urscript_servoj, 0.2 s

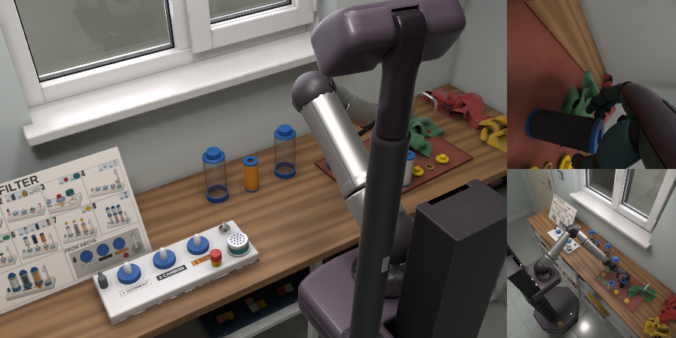R joints 3 59 -48 91 3 -1 -10, 511 -447 898, -30 -63 -72, 90 -43 0, 56, tips 15 11 124, 24 82 125, 6 82 125, -10 40 64, -22 39 56. Torso joints 667. Base. Camera -507 595 1868, 70 -37 -61, -49 -87 -4
servoj([0.0473, 1.0259, -0.8348, 1.5891, 0.0582, -0.0134, -0.1809])
rq_move(105)
set_thumb([0.015, 0.011, 0.124])
set_index([0.024, 0.082, 0.125])
set_middle([0.006, 0.082, 0.125])
set_ring([-0.010, 0.040, 0.064])
set_little([-0.022, 0.039, 0.056])
set_torso([0.667])
set_base([0.000, 0.000, 0.0000])

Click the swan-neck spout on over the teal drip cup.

servoj([0.0263, 1.0100, -0.8471, 1.5947, 0.0582, 0.0048, -0.1807])
set_index([0.024, 0.083, 0.125])
set_middle([0.006, 0.083, 0.125])
set_ring([-0.010, 0.040, 0.065])
set_little([-0.021, 0.039, 0.057])
